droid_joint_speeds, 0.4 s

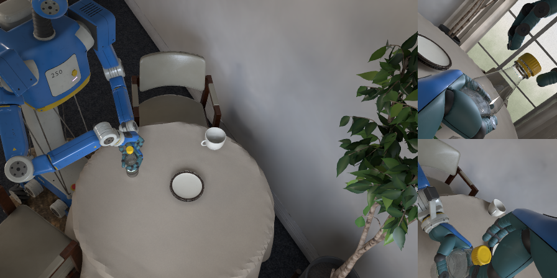R joints 41 38 -48 114 61 -65 -3, 466 16 938, -1 6 -100, 34 94 5, 46, tips 15 16 124, 21 77 125, 4 77 126. L joints -3 21 -38 91 -16 13 124, 469 -17 836, 19 -98 0, -98 -19 8, 6, tips 13 -35 120, 20 -60 121, 5 -52 116. Torso joints 657. Base. Camera 1209 -778 2402, -27 56 -78, 81 58 13

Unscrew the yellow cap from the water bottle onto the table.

[0.00, 0.00, 0.00, 0.00, 0.00, 0.00, 0.00, 0.52, 0.000, 0.000, 0.000, 0.000, 0.000, 0.000, 0.000, 0.000, 0.000, -0.44, -0.69, 0.42, 0.03, -0.19, -0.10, -0.51, 1.00, 0.000, 0.000, 0.000, 0.000, 0.000, 0.000, 0.000, 0.000, 0.000, 0.000, 0.000, 0.000, 0.000]
